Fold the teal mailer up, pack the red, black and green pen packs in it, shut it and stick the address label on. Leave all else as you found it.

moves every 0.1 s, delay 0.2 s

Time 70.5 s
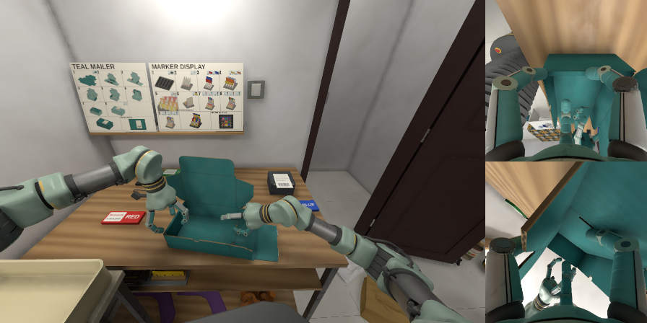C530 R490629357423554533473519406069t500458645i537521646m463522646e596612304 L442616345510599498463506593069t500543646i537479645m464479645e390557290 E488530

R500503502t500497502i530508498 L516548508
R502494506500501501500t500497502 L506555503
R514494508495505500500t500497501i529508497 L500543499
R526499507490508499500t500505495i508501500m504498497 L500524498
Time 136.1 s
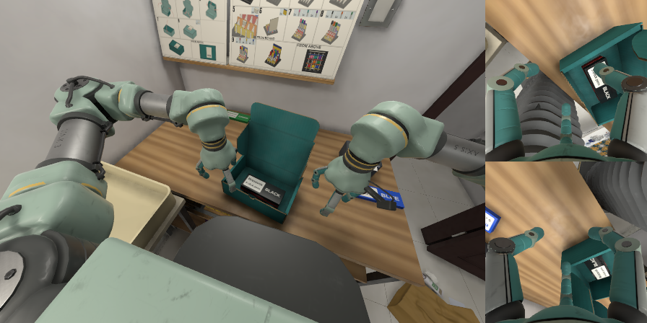C549 R562603305500600500400500505078t500453647i541523647m460524647e624554275 L483603326505599510551489585094t500556646i547473647m452472647e415547333 E518549

L466499545510499495500t500521500i518489500m482490500
L483502552513499494500t500521501i519489500m481489500
L498503556515498493500i514492499m486492499
L510503558516498493500t500506500
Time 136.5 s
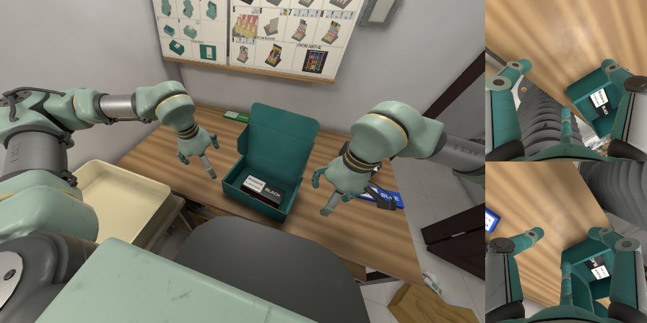C549 R562603305500600500400500505078t500453647i541523647m460524647e625554275 L468603342511597520549477584125t500571647i561465647m439465647e394548320 E518549

L515503557516498492500t500503499
L517503557516499492500t500501499
L517504557516499491500
L518504557516499491500
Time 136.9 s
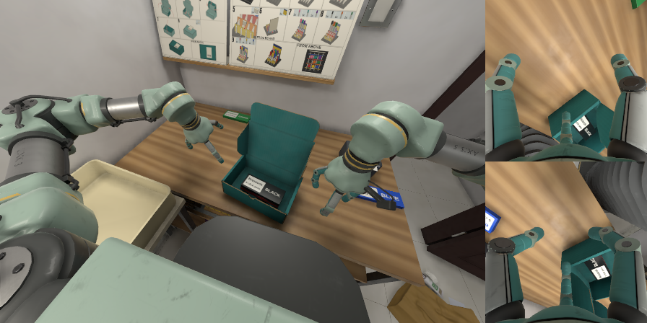C549 R562603305500600500400500505078t500453647i541523647m460524647e624554275 L471605364519590539544457579142t500582647i571459646m429459646e392552319 E518549

L518504557516498491500
L518504557516498492500e519517512
L518504557517498492500
L519504557517498491500
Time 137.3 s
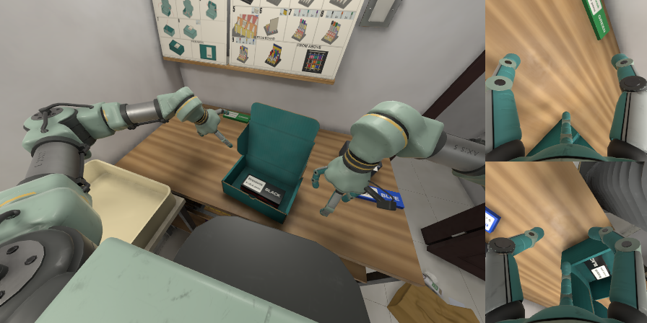C549 R562603305500600500400500505078t500453647i541523647m460524647e624554275 L477606387527578556537438569142t500582646i571459646m429459646e397559322 E518549

L519504556516498491500
L519504557516499491500
L519504557516499491500
L518504557516499491500
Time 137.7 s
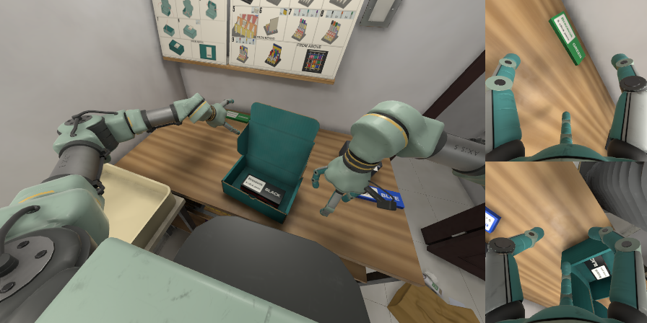C549 R562603305500600500400500505078t500453647i541523647m460524647e624554275 L483608409533562571528422555142t500582646i571459646m429459646e404566326 E518549

L518504557516498491500e546527512
L518504556516498492500
L518504552515498492500
L514503535510499494500
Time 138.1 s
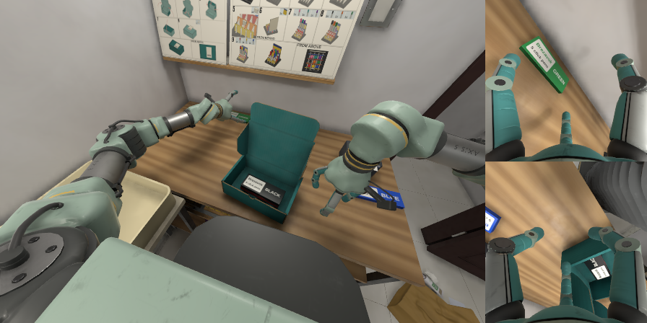C549 R562603305500600500400500505078t500453647i541523647m460524647e624554275 L488610432537543582519410539142t500582646i571459646m429459646e417576330 E518549

L508502515
L504498502502500498500
hold
hold
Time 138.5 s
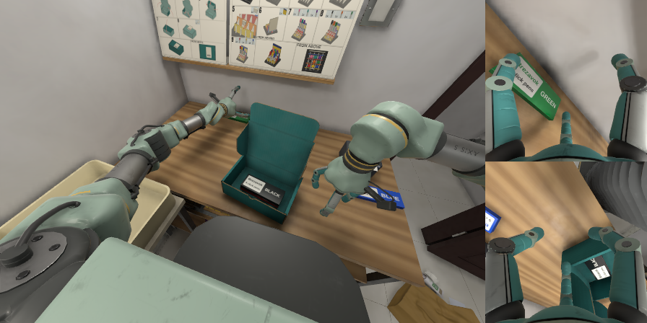C549 R562603304500600500400500505078t500453647i541523647m460524647e624554274 L492611444538531587513405529142t500582646i571459646m429459646e432582333 E518549

hold
hold
hold
L501498498
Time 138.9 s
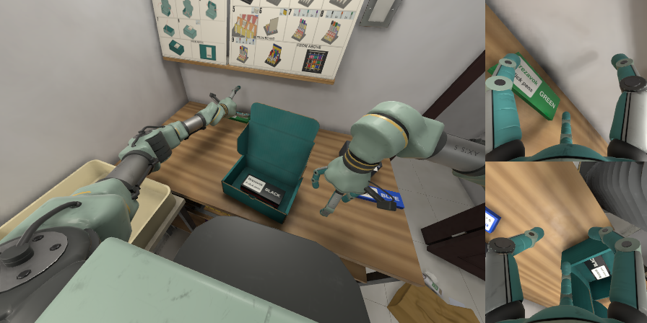C549 R562603304500600500400500505078t500453647i541523647m460523647e624554275 L492611444539531587513405528142t500582646i571459646m429459646e433583333 E518549

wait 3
Lt500501500
Lt500507497i506497497m494496497
Lt500517490i515492491m485491491
Lt500523484i521488485m479488485
Lt500522483i519489484m481489484
Lt500513489
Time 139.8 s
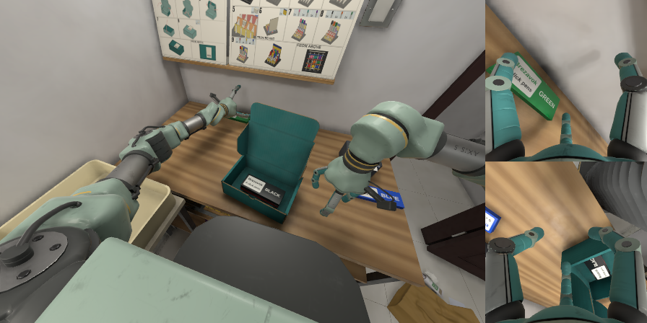C549 R562603304500600500400500505078t500453647i541523647m460524647e624554275 L493611444539531587512405528142t500588643i576456644m424456644e433583333 E518549

Li506496494
hold
hold
L502503506502500499500
